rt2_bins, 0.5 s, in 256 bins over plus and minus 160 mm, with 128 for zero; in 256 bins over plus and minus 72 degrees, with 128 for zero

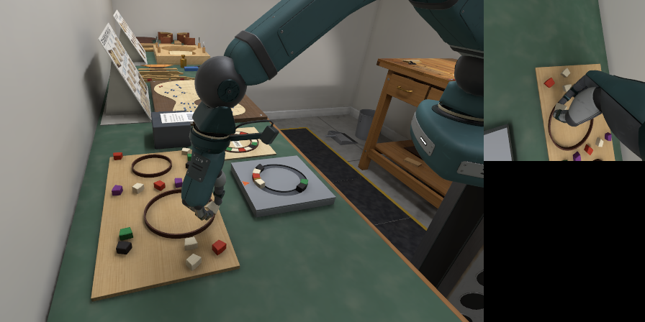R 537 371 73, -3 -49 -87, 28 83 -48, 5, tips 15 33 124, 16 62 125, 6 44 64. Base. Camera 376 766 429, 23 -83 -51, -95 -31 6

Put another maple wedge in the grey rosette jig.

0 84 58 128 119 157 196 255 128 128 128 128 128 128 128 128 128 128 128 128
